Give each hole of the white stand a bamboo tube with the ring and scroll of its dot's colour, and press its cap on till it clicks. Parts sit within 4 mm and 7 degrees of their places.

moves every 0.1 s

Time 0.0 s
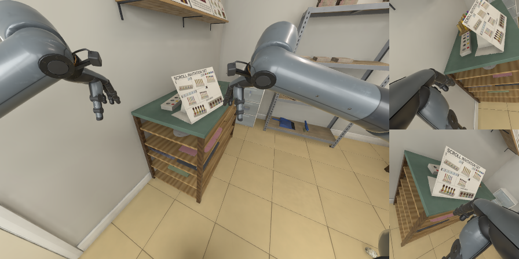C535 R533552351500600500488500599096t517487622i529606624m506607625r482607621e608540282 L427546343500600501513501401096t517513622i529394623m506393625r482393621e379547259 E493535

hold
R500498500 L500498500
R500494500e500494500 L500494500e500494500
R500489500e500488500 L500489500e500488500
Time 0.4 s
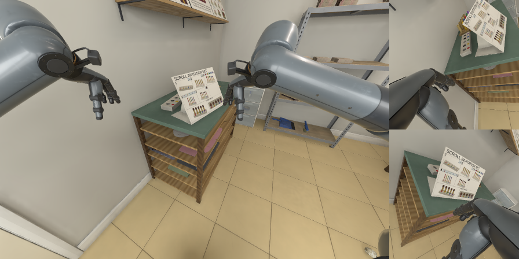C535 R533552351500600500488500599096t517487622i529606624m506607625r482607621e608540282 L427546343500600501513501401096t517513622i529394623m506393625r482393621e379548259 E493535

R500484499e500483500 L500484499e500483499
R500479499e500481500 L500479499e500481500
R500475500e499479501 L500475500e501479502
R500475500e499479501 L500476500e501478502
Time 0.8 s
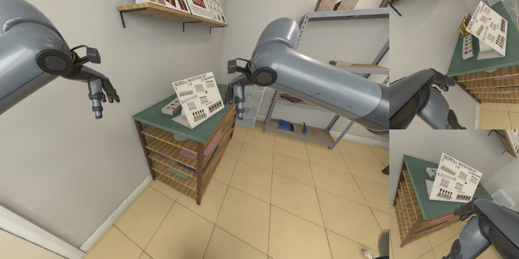C535 R533551351500600500488500599096t517487622i529606624m506607625r482607621e608540282 L427545343500600501513501401096t517513622i529394623m506393625r482393621e379548259 E493535

R500478500e500480500 L500479500e500479500
R500480500e500480500 L500480500e500480500
R500480500e500480500 L500479500e500480501
R500479500e500479500 L500479500e500479500
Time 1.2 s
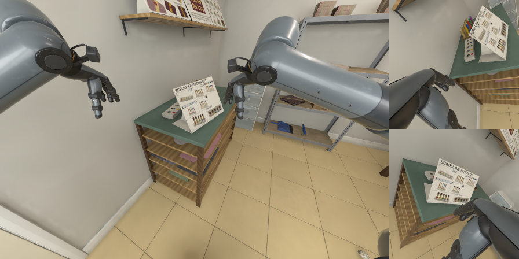C535 R533550351500600500488500599096t517487622i529606624m506607625r482607621e608540282 L427544343500600501513501401096t517513622i529394623m506393625r482393621e379547260 E493535

R500481500e500480500 L500481500e500480499
R500482500e500481500 L500482500e500481500
R500480500e500480500 L501480500e500481500
R500479499e500480500 L501479500e500480500
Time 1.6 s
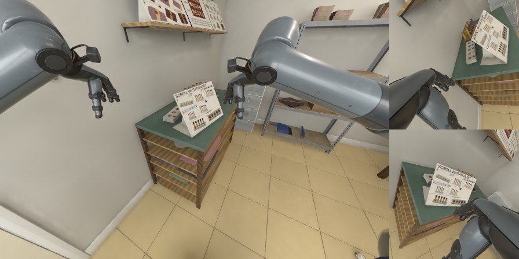C535 R533550351500600500488500599096t517487622i529606624m506607625r482607621e608540282 L427544343500600501513501401096t517513622i529394623m506393625r482393621e379547259 E493535

R500481499e501481500 L500481499e500481500
R500480500e500479500 L500480499e500480499
R500480500e500480500 L500480500e500480500
R500480500e500480500 L500479500e500480500
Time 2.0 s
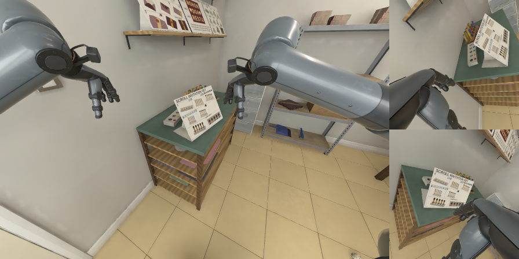C535 R533551351500600500488500599096t517487622i529606624m506607625r482607621e608540282 L427545343500600501513501401096t517513622i529394623m506393625r482393621e379547260 E493535

R500480500e500480500 L500480500e500480500
R501480500e500480500 L500481500e500480499
R500481500e500481500 L500481500e500481500
R500483500e501481499 L500482500e499482499
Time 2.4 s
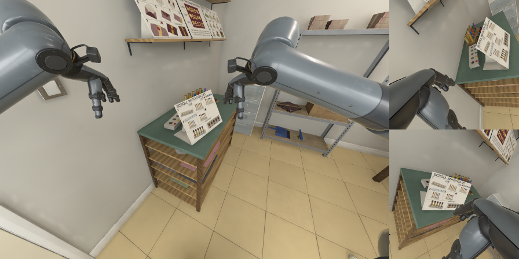C535 R533551351500600500488500599096t517487622i529606624m506607625r482607621e608540282 L427544343500600501513501401096t517513622i529394623m506393625r482393621e379547260 E493535

R500487500e502482498 L500487500e498483498
R500493500 L500493500e498490497
hold
hold
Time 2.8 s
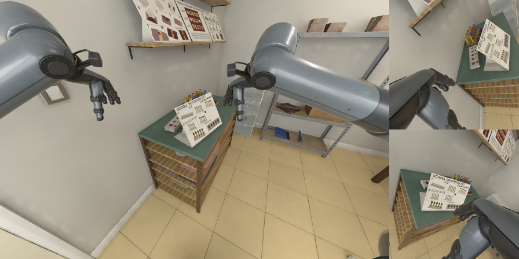C535 R533552352500600500488500599096t517487622i529606623m506607625r482607621e608540282 L427546343500600501513501401096t517513622i529394623m506393625r482393621e379547259 E493535

hold
hold
R500499499
B500500499
B502500494
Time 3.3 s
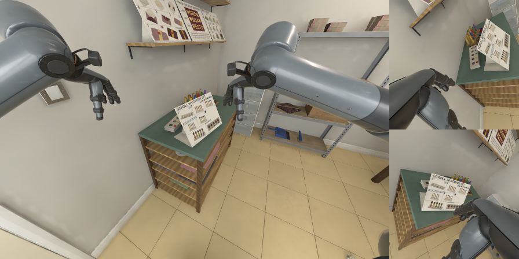C535 R533552351500600500488500599096t517487622i529606623m506607625r482607621e608540282 L427546343500600501513501401096t517513622i529394623m506393625r482393621e379547259 E493535

B504500487
B507500478
B509500471
R502500501 L502500501 B511500465
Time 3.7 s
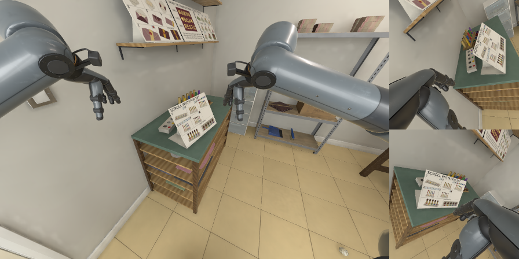C535 R533552351500600500488500599096t517487622i529606623m506607625r482607621e609540282 L427546343500600501513501401096t517513622i529394623m506393625r482393621e379547259 E493535

R502500500 B513499459
B515499452
B517499447
L501500501 B519499442
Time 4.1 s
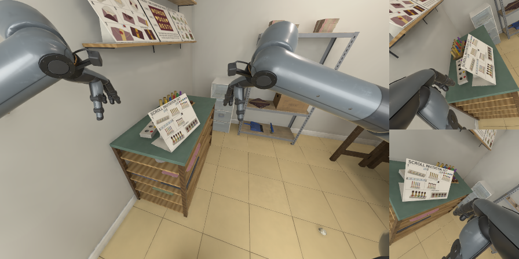C535 R534552351500600500488500599096t517487622i529606623m506607625r482607621e609540282 L427546343500600501513501401096t517513622i529394623m506393625r482393621e379547259 E493535

B520499437
L501500501 B522499432
B523498428
R502500500 B524498425
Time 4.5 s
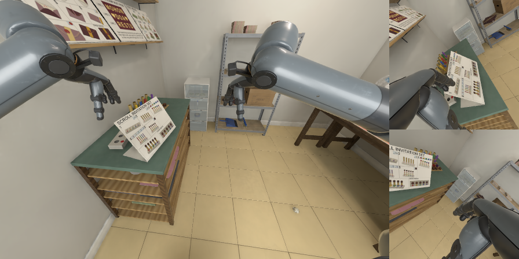C535 R534552351500600500488500599096t517487622i529606623m506607625r482607621e609540282 L427546343500600501513501401096t517513622i529394623m506393625r482393621e379547259 E493535

L502500500 B525498423
B526498421
B526498418
B527498417
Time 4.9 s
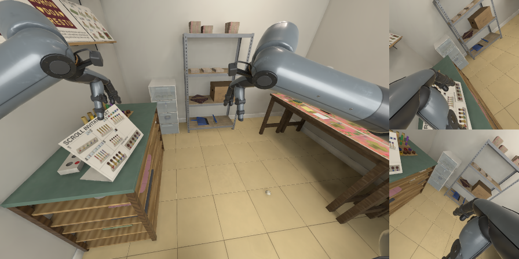C535 R534552351500600500488500599096t517487622i529606623m506607625r482607621e609540281 L427546343500600501513501401096t517513622i529394623m506393625r482393621e379547259 E493535

B527498418
B526498418
B526498419
B526498420
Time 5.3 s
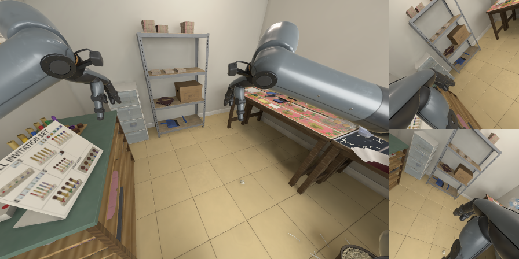C535 R534552351500600500488500599096t517487622i529606623m506607625r482607621e609540281 L427546343500600501513500401096t517513622i529394623m506393625r482393621e379547259 E493535

B525498423
B524498426
L500499499 B523498429
B522498433
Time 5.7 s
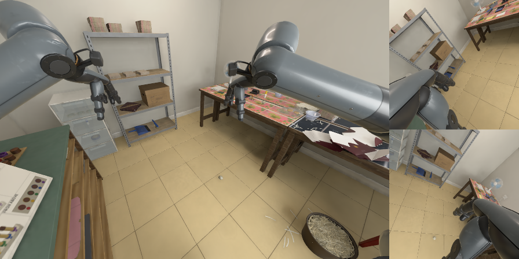C535 R534552351500600500488500599096t517487622i529606623m506607625r482607621e609540281 L427546343500600500513500401096t517513622i529394623m506393625r482393621e379547259 E493535

B520498438
B518498444
R499499499 B517498449
B515499454
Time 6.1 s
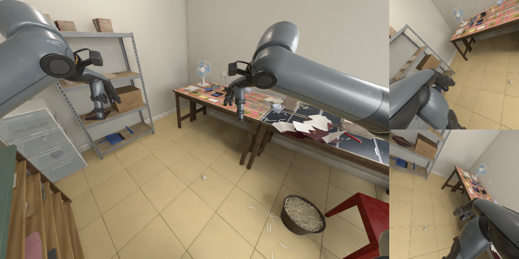C535 R534552351500600500488500599096t517487622i529606623m506607625r482607621e609540281 L427546343500600501513501401096t517513622i529394623m506393625r482393621e379547259 E493535

L499500499 B513499460
B511499467
B509499473
L499499498 B506499480
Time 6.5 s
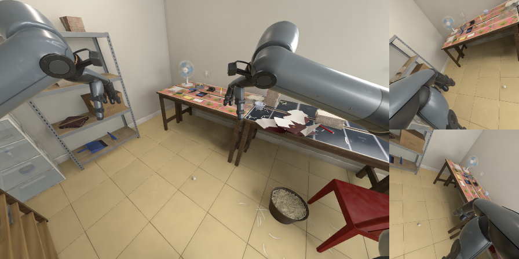C535 R534552351500600500488500599096t517487622i529606623m506607625r482607621e608540281 L427546343500600501513501401096t517513622i529394623m506393625r482393621e379547259 E493535

R499500499 B504499486
R498499499
R498499499 L499500499 B502499499
B506499505
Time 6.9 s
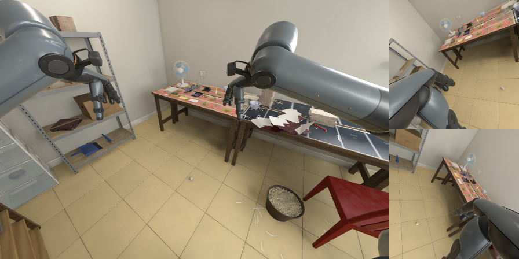C535 R533552351500600500488500599096t517487622i529606623m506607625r482607621e608540282 L427546343500600501513501401096t517513622i529394623m506393625r482393621e379547259 E493535

B511499510
B516499517
L499501503 B522500523
L498501501 B527500529
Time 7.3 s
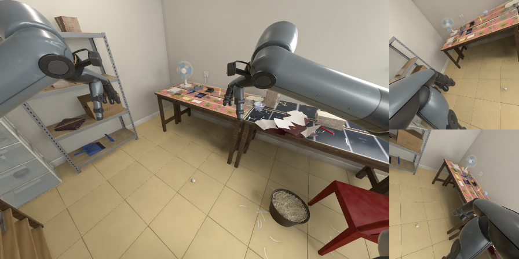C535 R533552351500600501488499599096t517487622i529606623m506607625r482607621e608540282 L427546343500600501513501401096t517513622i529394623m506393625r482393621e379547259 E493535

R498501502 B532501534
B536501539
B541502543
R499500501 B545502546
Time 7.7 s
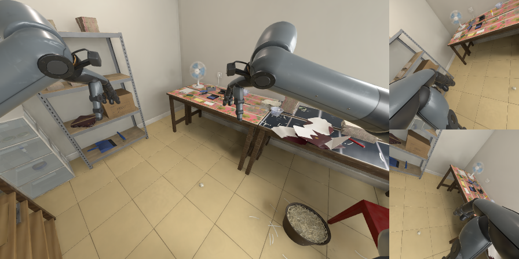C535 R533552352500600501488499599096t517487622i529606623m506607625r482607621e608540283 L427546343500600501513501401096t517513622i529394623m506393625r482393621e379547259 E493535

B549503549
L498500501 B552503551
B556504553
B559504554
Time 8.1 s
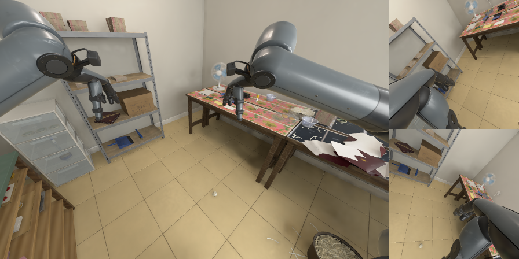C535 R533552352500600500488500599096t517487622i529606623m506607625r482607621e608540282 L426546342500600501513501401096t517513622i529394623m506393625r482393621e378547259 E493535

B562504556
L499501501 B565505557
B567505558
B568505558
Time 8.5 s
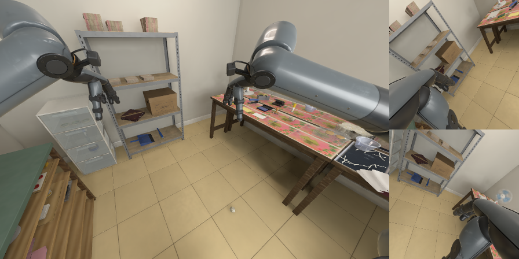C535 R533552351500600500488500599096t517487622i529606623m506607625r482607621e608540282 L426546342500600501513501401096t517513622i529394623m506393625r482393621e378547259 E493535

R498500500 B569505557
B570505558
B571505558
B571505558
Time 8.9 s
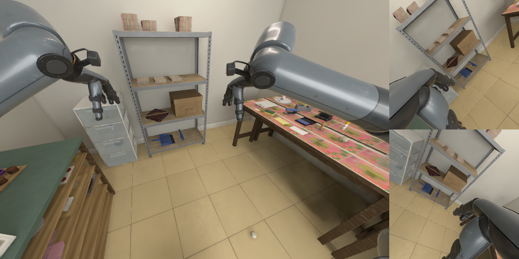C535 R533552352500600500488500599096t517487622i529606623m506607625r482607621e608540282 L426546343500600501513501401096t517513622i529394623m506393625r482393621e378547259 E493535

B571505558
B570505557
B569505557
B568505556
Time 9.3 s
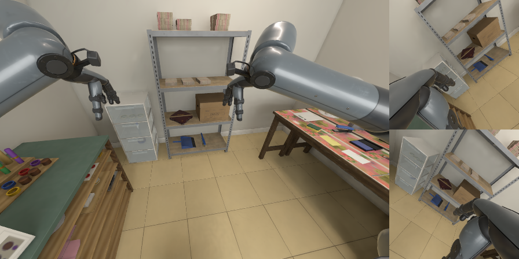C535 R533552351500600500488500599096t517487622i529606623m506607625r482607621e608540282 L426546342500600501513501401096t517513622i529394623m506393625r482393621e379547258 E493535

B566504554
B564504551
B562504550
B559504548
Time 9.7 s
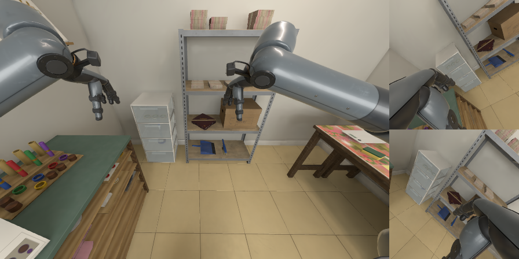C535 R533552351500600500488500599096t517487622i529606623m506607625r482607621e608540282 L426546342500600501513501401096t517513622i529394623m506393625r482393621e378547258 E493535

B555503544
B552503540
B549502538
R501499498 B545502534
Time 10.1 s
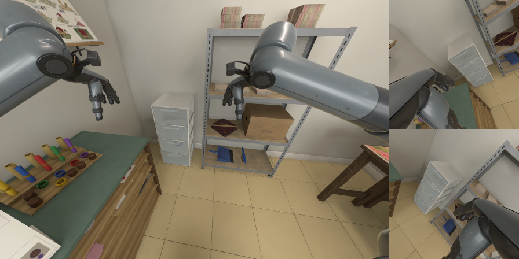C535 R533552351500600500488500599096t517487622i529606623m506607625r482607621e608540282 L426546342500600501513501401096t517513622i529394623m506393625r482393621e379547258 E493535

B540502530
B536501527
L501499498 B531501522
B527501518
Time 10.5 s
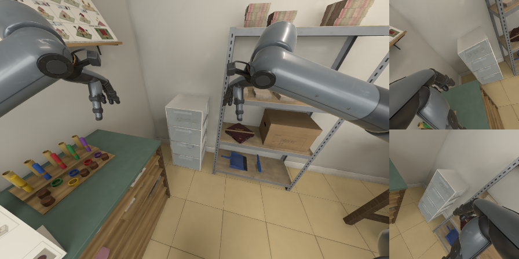C535 R533552351500600500488500599096t517487622i529606623m506607625r482607621e608540282 L427546342500600500513500401096t517513622i529394623m506393625r482393621e379547258 E493535

R502499498 B522501514
L501499499 B516500509
B511500505
B507500504
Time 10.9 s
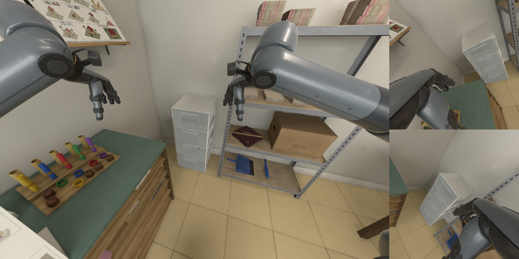C535 R533552351500600500488500599096t517487622i529606623m506607625r482607621e609540281 L427546343500600500513500401096t517513622i529394623m506393625r482393621e379547258 E493535

hold
hold
hold
hold
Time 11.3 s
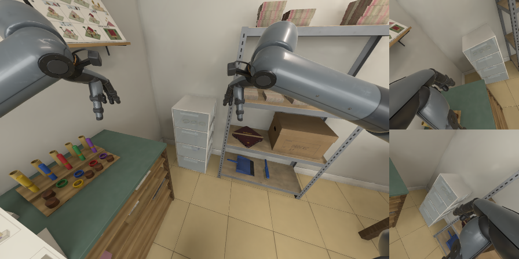C535 R533552351500600500488500599096t517487622i529606623m506607625r482607621e608540282 L427546343500600501513501401096t517513622i529394623m506393625r482393621e379547259 E493535

hold
hold
hold
hold
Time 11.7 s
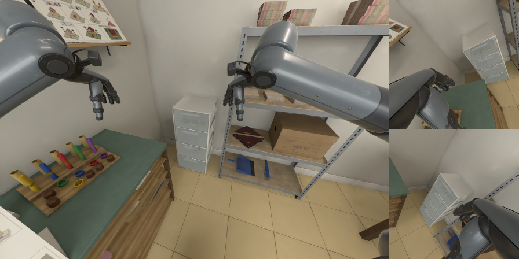C535 R533552351500600500488500599096t517487622i529606623m506607625r482607621e608540282 L427546343500600501513501401096t517513622i529394623m506393625r482393621e379547259 E493535

hold
hold
E505500
E524501
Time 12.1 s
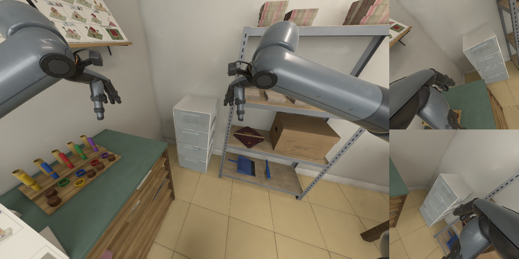C535 R535552351500600500489500599096t517487622i529606623m506607625r482607621e609540280 L428546344500600501512501401096t517513622i529394623m506393625r482393621e379547260 E493535

E554502
E587503
E616504
E634505
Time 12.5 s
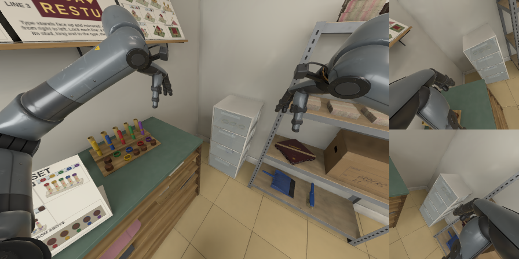C536 R580552328500600500527500596096t517487622i529606623m506607625r482607621e623539235 L479546361500600501474501404096t517513622i529394623m506393625r482393621e402546302 E515536

E639505
E629504
E607503
E575503
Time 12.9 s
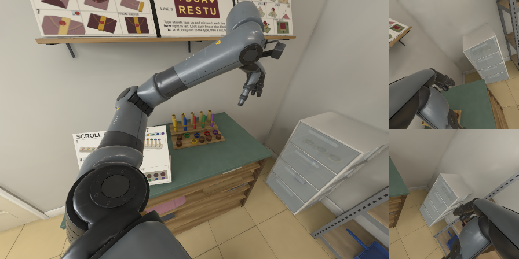C537 R623551271500600500573500569096t517487622i529606623m506607625r482607621e611539169 L553545351501600500428501431096t517513622i529394623m506393625r482393621e457546340 E546537

hold
hold
hold
hold
hold
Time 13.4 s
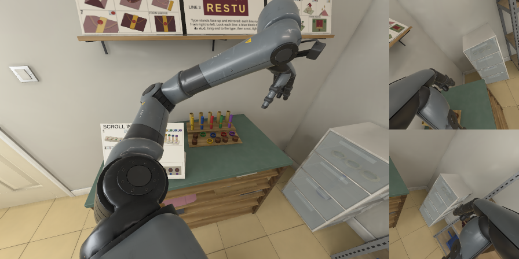C537 R627551258500600500579500561096t517487622i529606623m506607625r482607621e605539158 L565545346501600500421501438096t517513622i529394623m506393625r482393621e469546344 E552537

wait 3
L500498501501501499500
L501496504504502498500
L502492507507503497500
L503489509509504496500
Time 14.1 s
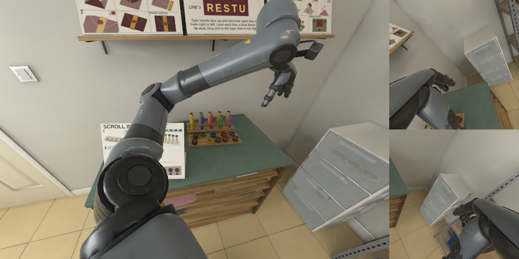C537 R627551258500600500579500561096t517487622i529606623m506607625r482607621e605539158 L566543347503600506420506441096t517513622i529394623m506393625r482393621e468546344 E552537

L503485511513505494500e496503500
L503480513517506493500e496504500
L503475515520508493500e493503500
L502470516524508493500e492503500
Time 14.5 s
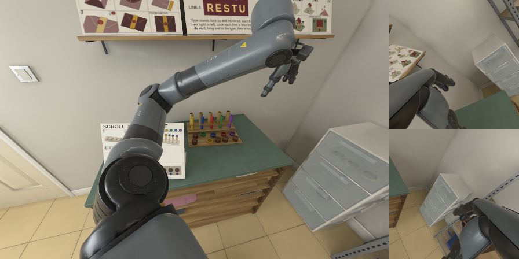C537 R627551258500600500579500561096t517487622i529606623m506607625r482607621e605539158 L568534354514595529416527453096t517513622i529394623m506393625r482393621e466547344 E552537

L500465516528508494500e492501499
L497460514533508495500e490502499
L495453511537508495500e489503499
L493450506541508497500e489501498
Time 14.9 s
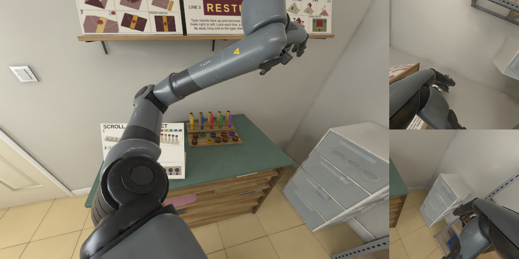C537 R627551258500600500579500561096t517487622i529606623m506607625r482607621e605539158 L567516362527569567415550483096t517513622i529394623m506393625r482393621e462547343 E552537

L494455502547508501500e484504498
L502474498548510508500e482504497
L512498494545512514500
L518515490543513518500
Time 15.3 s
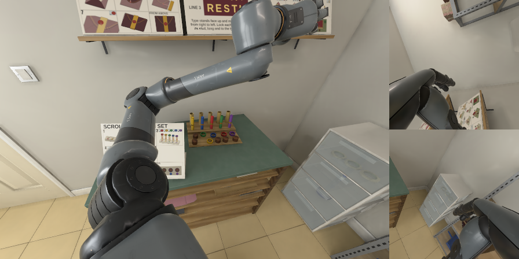C537 R627551258500600500579500561096t517487622i529606623m506607625r482607621e606539159 L568502362536515592412537529096t517513622i529394623m506393625r482393621e455549342 E552537

L519524485544515519500
L519531478545517520500
L517539470545519520500e481500493
L514548462546522520500e482498492
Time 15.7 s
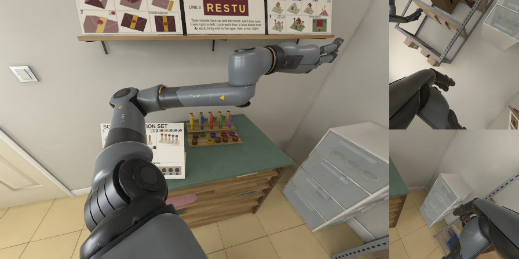C537 R627551258500600500579500561096t517487622i529606623m506607625r482607621e606539158 L577513351559469574420480556096t517513622i529394623m506393625r482393621e446548339 E552537

L509557456545525519500e480495491
L502565451544529518500
L493569447542532516500
L491536447548532506500
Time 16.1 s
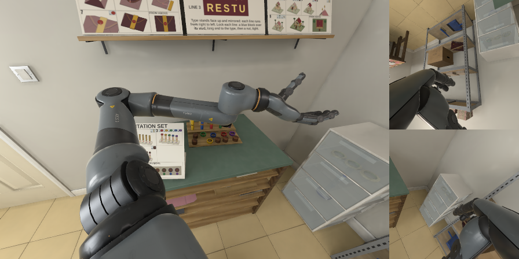C537 R627551258500600500579500561096t517487622i529606623m506607625r482607621e605539158 L579540328589457515455425548096t517513622i529394623m506393625r482393621e438546335 E552537

L495492451558533492500e506497503
L497476457563532485500e515499507
L495485464564530485500e517504509
L494499476562527488500
